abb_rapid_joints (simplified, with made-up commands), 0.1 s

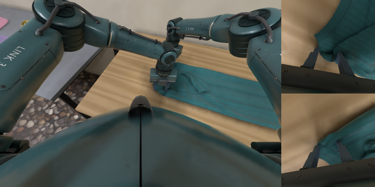R joints 92 10 -126 43 -63 71 62, 613 -169 824, -3 -5 -100, -56 -82 6, 47. L joints 95 -7 -117 76 104 -62 73, 421 -103 824, -2 -5 -100, -10 -99 5, 49. Torso joints 363. Base. Head 0 57. Camera 99 0 1277, 54 0 -84, 0 -100 0
T_ROB_R: MoveAbsJ [91.7,10.2,-126.0,43.0,-63.4,70.6,61.7], v10, fine, tool0;
T_ROB_R: g_MoveTo 46.8;
T_ROB_L: MoveAbsJ [95.0,-7.1,-116.9,76.4,103.9,-62.0,72.7], v10, fine, tool0;
T_ROB_L: g_MoveTo 48.8;
Set_torso [363.0];
Set_base [0.0,0.0,0.0];
Set_head [0.0,57.3];

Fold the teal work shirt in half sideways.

T_ROB_L: g_MoveTo 45.8;
Set_base [0.0,-0.1,0.0];
Set_head [0.1,57.2];
